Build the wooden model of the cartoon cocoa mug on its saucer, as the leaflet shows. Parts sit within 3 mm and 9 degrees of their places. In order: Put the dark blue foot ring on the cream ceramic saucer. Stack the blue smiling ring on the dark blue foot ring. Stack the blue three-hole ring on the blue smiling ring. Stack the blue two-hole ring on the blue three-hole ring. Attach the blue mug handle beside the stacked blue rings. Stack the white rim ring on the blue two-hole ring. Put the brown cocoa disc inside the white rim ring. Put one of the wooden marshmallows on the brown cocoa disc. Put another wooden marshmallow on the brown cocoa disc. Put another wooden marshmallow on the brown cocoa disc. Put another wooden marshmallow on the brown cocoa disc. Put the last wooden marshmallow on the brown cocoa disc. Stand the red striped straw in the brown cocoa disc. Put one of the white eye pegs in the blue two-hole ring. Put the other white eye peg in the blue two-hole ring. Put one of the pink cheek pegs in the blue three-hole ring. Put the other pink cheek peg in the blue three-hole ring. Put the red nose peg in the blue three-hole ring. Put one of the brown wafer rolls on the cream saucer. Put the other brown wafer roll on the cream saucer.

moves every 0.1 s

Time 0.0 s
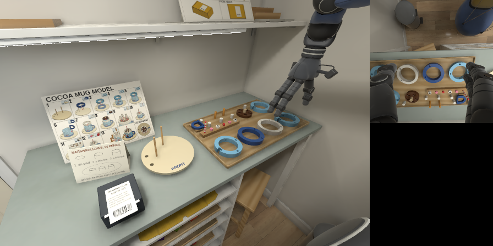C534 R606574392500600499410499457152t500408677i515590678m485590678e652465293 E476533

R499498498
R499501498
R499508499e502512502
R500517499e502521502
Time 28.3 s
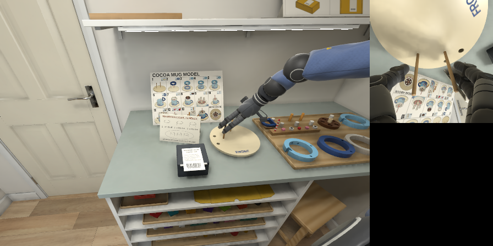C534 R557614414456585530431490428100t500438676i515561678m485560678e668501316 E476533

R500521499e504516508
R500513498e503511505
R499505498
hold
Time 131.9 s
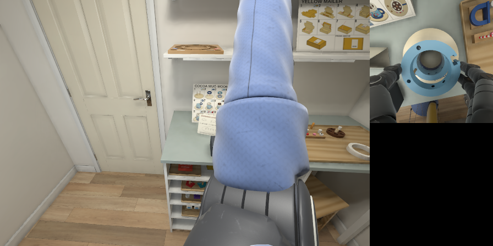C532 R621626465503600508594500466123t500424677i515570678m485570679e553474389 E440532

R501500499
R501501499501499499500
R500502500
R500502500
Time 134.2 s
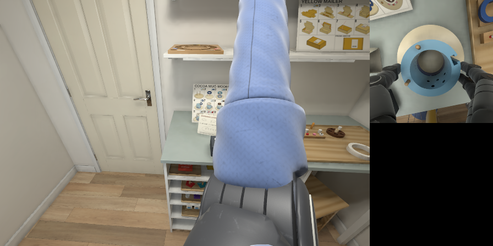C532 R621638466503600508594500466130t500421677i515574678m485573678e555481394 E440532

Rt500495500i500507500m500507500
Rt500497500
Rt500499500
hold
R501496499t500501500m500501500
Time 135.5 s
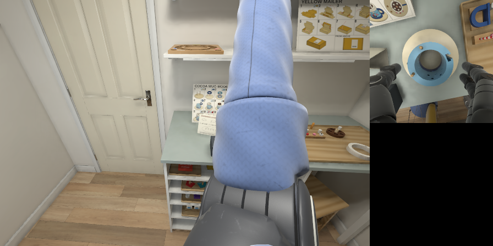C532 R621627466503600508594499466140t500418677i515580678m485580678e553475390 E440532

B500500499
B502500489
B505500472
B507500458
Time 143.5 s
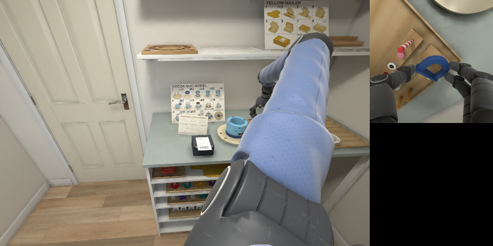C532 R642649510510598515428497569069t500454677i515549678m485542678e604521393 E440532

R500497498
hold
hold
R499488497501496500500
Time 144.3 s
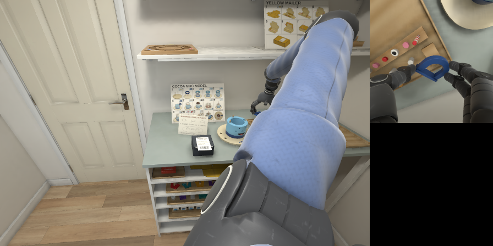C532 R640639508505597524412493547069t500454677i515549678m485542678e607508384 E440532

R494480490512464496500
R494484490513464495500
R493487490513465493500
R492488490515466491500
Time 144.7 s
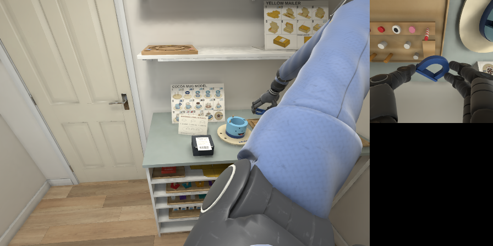C532 R636631504495590544401500488069t500454677i515549678m485542678e613496373 E440532

R492489490516466489500
R492490489516467488500
R492491490517467487500
R493492490518469485500
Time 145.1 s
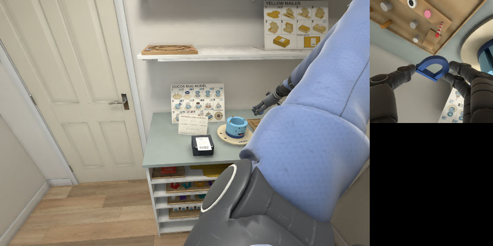C532 R633627501486580558416522450069t500454677i515549678m485542678e616490366 E440532

R493494490519470484500
R492495490520471483500
R492495490520473482500
R492495490521475480500
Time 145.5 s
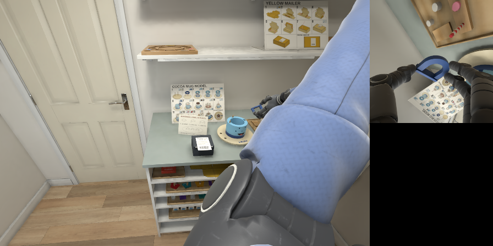C532 R630625497478566572452557433069t500454677i515549678m485542678e617489364 E440532

R491496490522476479500
R491497491522477478500
R491498491523478478500
R491498491524480477500
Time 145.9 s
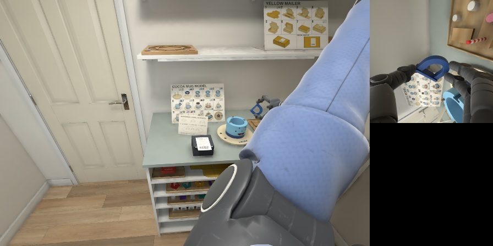C532 R626623493469547583503588452069t500454677i515549678m485542678e618493366 E440532

R491499491525482476500m500493498
R491500491525484475500
R491500492525485475500
R490501492524488477500
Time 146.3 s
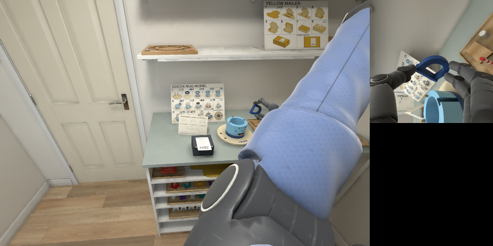C532 R622622490463527589544589491069t500454677i515549678m485542678e619502371 E440532

R491502493523490479500
R493501495517493484500e512533506
R495500497512496490500e516526497
R497498498507498495500e512519497
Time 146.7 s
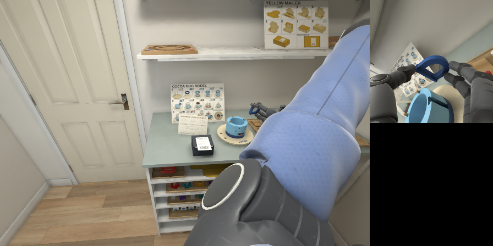C532 R620622488460515590562577515069t500454677i515549678m485542678e624512372 E440532

hold
hold
hold
hold
R499499499
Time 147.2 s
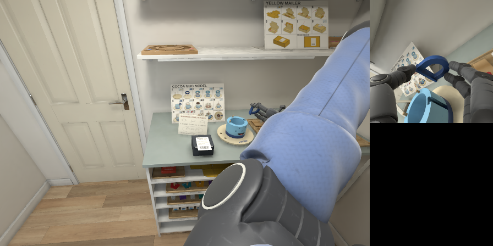C532 R620622488459514590562577516069t500454677i515549678m485542678e625513371 E440532

R498500500
hold
hold
hold
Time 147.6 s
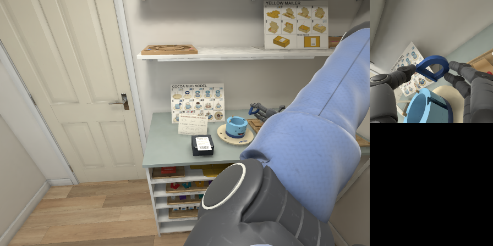C532 R620622488459514590562577516069t500454677i515549678m485542678e625513372 E440532

B501499497
B503496487
B506491472
B509486456
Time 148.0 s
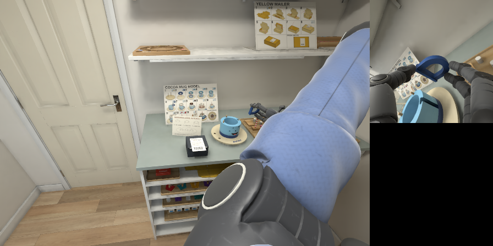C532 R620622489460514590562577516069t500454677i515549678m485542678e625513372 E440532

B511481444
B512478436
B513477431
B513478433
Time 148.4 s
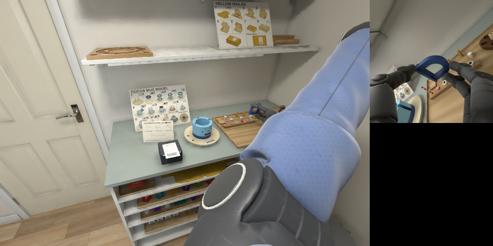C532 R620623488459514590562577516069t500454677i515549678m485542678e621513373 E440532

B512481441
B510484452
B507489465
B503494482
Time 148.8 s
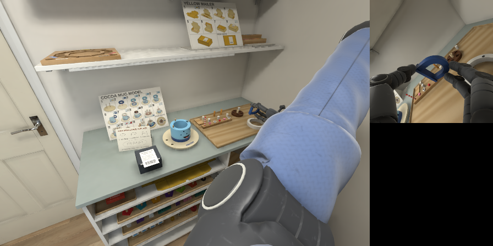C532 R620623488459514590562577516069t500454677i515549678m485542678e623513371 E440532

hold
hold
hold
hold
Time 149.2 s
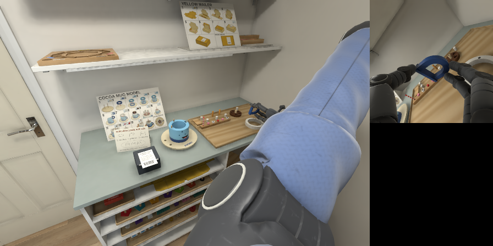C532 R620622488459514590562577516069t500454677i515549678m485542678e625513372 E440532

R490497499500499500500 B500500500
R479494498499497499500
R464494496498495498500
R452494494498494498500
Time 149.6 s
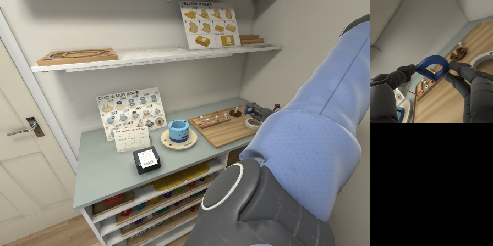C532 R608621487455516588562576518069t500454677i515549678m485542678e623510372 E440532

R442495493497492498500
R439496493497491498500
R438498494497491498500
R438498494497491498500
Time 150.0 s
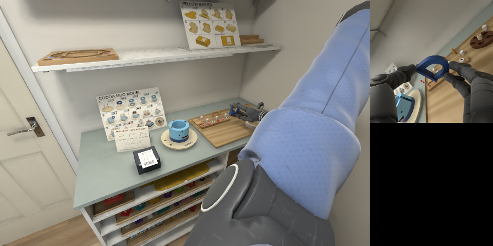C532 R586620485447521582562575521069t500454677i515549678m485542678e618503373 E440532

R440498493497491498500
R438498493497491498500
R438498493497491498500
R438498493497490498500
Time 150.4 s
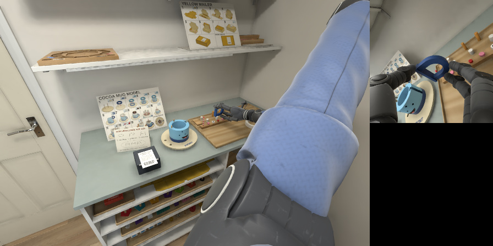C532 R556621481437526573561574526069t500454677i515549678m485542678e614499374 E440532

R438499493497490498500
R439500494497491498500
R439500494497491499500
R440500493497491499500
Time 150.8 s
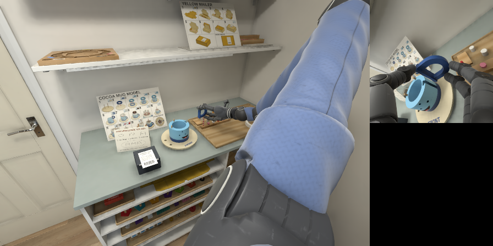C532 R529622478429530563559574531069t500454677i515549678m485542678e609498378 E440532

R444501493497492498500
R452501495498493498500
R465502496499494499500
R477503496499496500500
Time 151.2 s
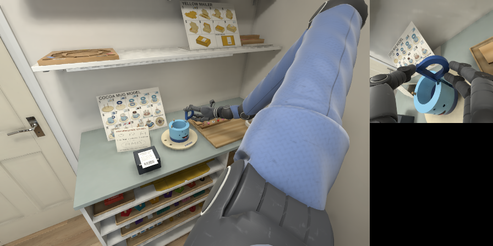C532 R510624476424533555558574535069t500454677i515549678m485542678e606500382 E440532

R490501497
R497498498
hold
hold
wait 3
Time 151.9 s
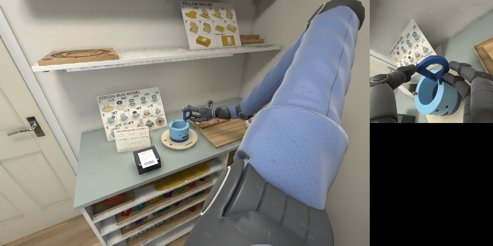C532 R508624476423533555557574535069t500454677i515549678m485542678e606501383 E440532

R501497498
hold
hold
hold
R501499499
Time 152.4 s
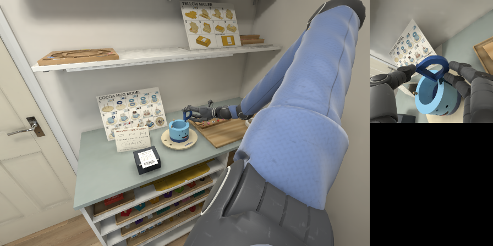C532 R509624476423533555557574535069t500454677i515549678m485542678e606501383 E440532

R502500498
R502501498501500500500
R502502498
R503502498501501501500
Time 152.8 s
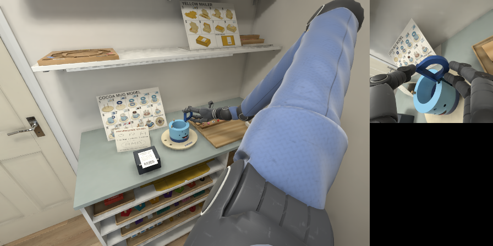C532 R509625476423533555557574536069t500454677i515549678m485542678e606502383 E440532

R503502497502501501500
R503502497
R502503498
R500504498
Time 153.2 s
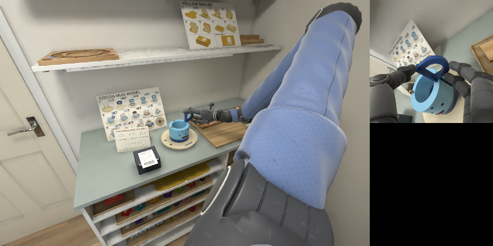C532 R510627475423532556557574536069t500454677i515549678m485542678e606504384 E440532

R500504499
R500504499
hold
hold
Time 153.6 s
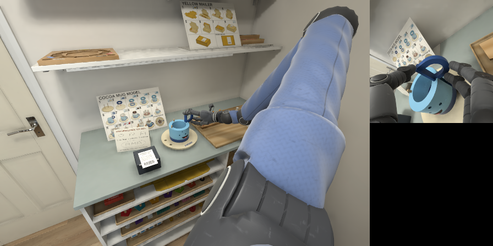C532 R510629475423531556557574536069t500454677i515549678m485542678e606506385 E440532

hold
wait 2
R501503499
R501508499
R500510498
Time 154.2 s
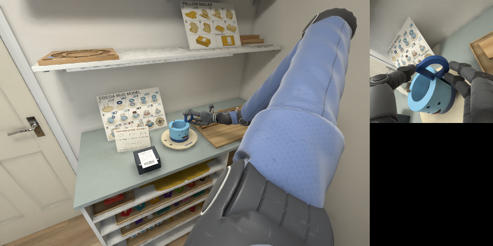C532 R510631476423532556557574536069t500454677i515549678m485542678e606507386 E440532

R500508498
R500504498
hold
hold
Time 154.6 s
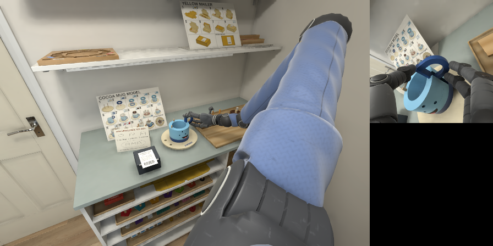C532 R510634475423531556557574536069t500454677i515549678m485542678e606509387 E440532

hold
hold
R500504499
R500510499
R500513499
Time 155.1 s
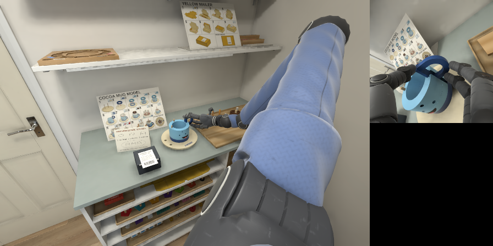C532 R510636476423532556557574536069t500454677i515549678m485542678e606511388 E440532

R500511498
R501506498
hold
hold
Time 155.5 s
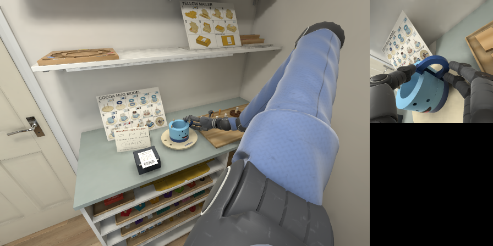C532 R510640475423531556557574536069t500454677i515549678m485542678e605514389 E440532

hold
R500504499
R500509499
R500509499
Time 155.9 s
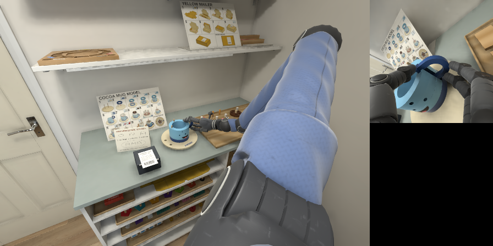C532 R510643476423532556557574536069t500454677i515549678m485542678e605516390 E440532

R500505498
R500501498
R500499498
hold
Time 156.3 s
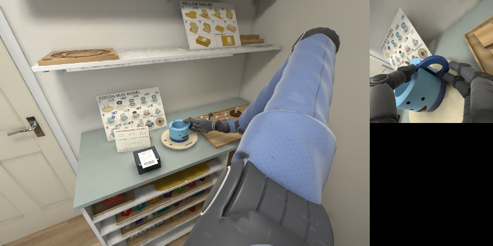C532 R510644476423531556557574536069t500454677i515549678m485542678e605518391 E440532

hold
Rt500506499i500493499m500496499
Rt500501500i500500501m500501500
Rt500499500i500502500m500502500
Rt500498500i500503500m500503500
Rt500496500i500503500m500504500
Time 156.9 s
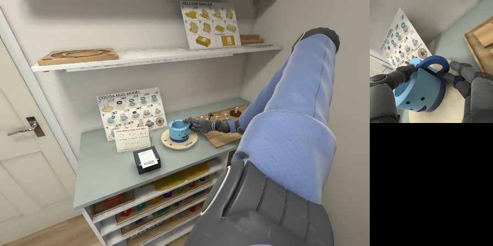C532 R510644476423531556557574536074t500451677i515551678m485543677e605518391 E440532

Rt500494500i500505500m500509500
hold
Ri500502500
R505496495t500499500i500499500
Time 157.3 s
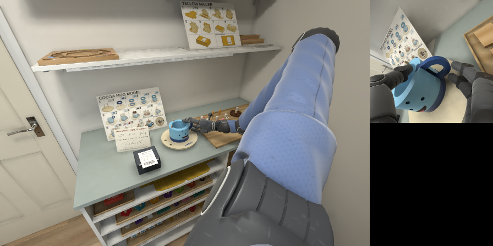C532 R510644475423531556557574536085t500446677i515555679m485551677e605518391 E440532

R513492489i500497500m500501501
R519490485t500501500
R520490484
R515492488
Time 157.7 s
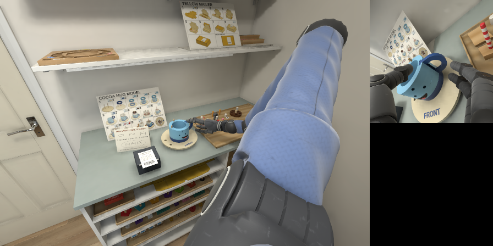C532 R518641470424532556557574536083t500446677i515553679m485552678e606512389 E440532

R507495495
hold
hold
hold
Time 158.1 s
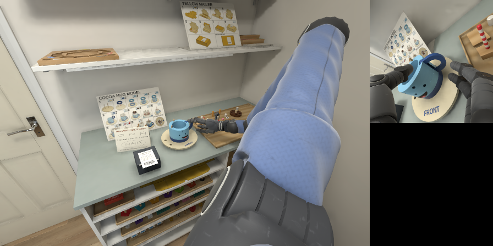C532 R519640470424531556557574536083t500446677i515553679m485552678e606511388 E440532

R510495501499500497500t500491500i500508500m500509500
R523492506497499493500t500483500i500517500m500517500
R540490512494498488500t500476500i500524500m500524500
R553491517492497484500t500476500i500522500m500521500
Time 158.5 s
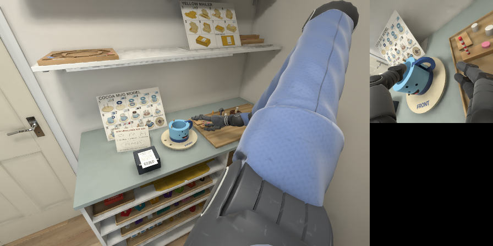C532 R531638474427544553565568533122t500427677i515572679m485572679e604502385 E440532

R561492521491497482500i500516499m500517499
R564495523490497481500t500493500m500509499
R564497523490496480500t500497499i500504499
R564498523490496480500
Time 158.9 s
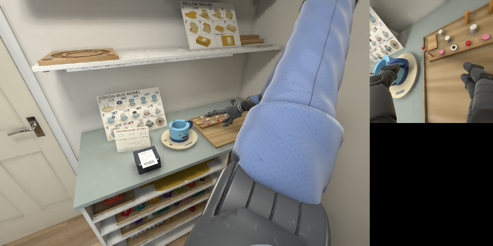C532 R559638484441570540580552529146t500415677i515583678m485583678e596490382 E440532

R563499522490496481500
R562500522489495481500
R563501522489495481500
R563503522489495481500
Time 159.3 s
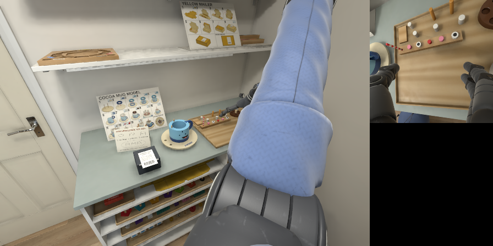C532 R583639493457586526589535529147t500414676i515584678m485584678e587490388 E440532

R563505522489495481500
R562506522489495481500
R561509521489495482500
R559510520489495483500
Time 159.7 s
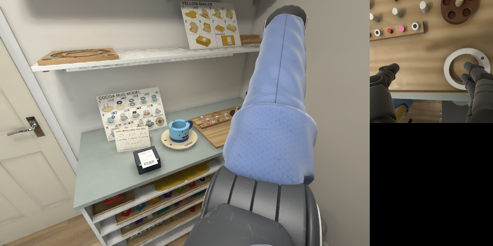C532 R610642502480598508593516532147t500414676i515584678m485584678e580504399 E440532

R555512518489495484500
R549515515491495486500
R537516510493496489500e506561516
R524516505496498493500
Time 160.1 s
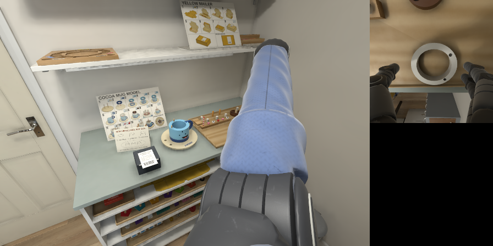C532 R632649510501600492592502538147t500414676i515584678m485584678e580526407 E440532

R512510501499499496500
R505504498500499498500
hold
hold
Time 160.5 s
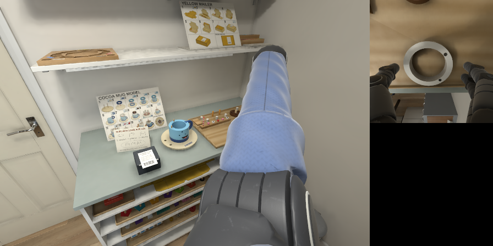C532 R634651511503600491592500538147t500414676i515584678m485584678e580532408 E440532

R495506494
R493514491500499499500
R495516493
R498515496
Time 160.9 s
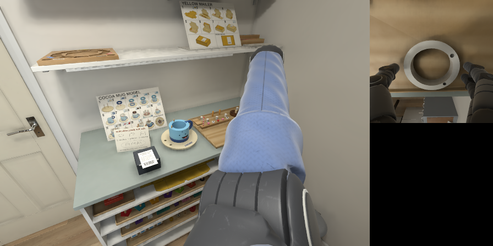C532 R633657509504599491592499539147t500414676i515584678m485584678e578532409 E440532

R500509498501500500500
hold
hold
hold
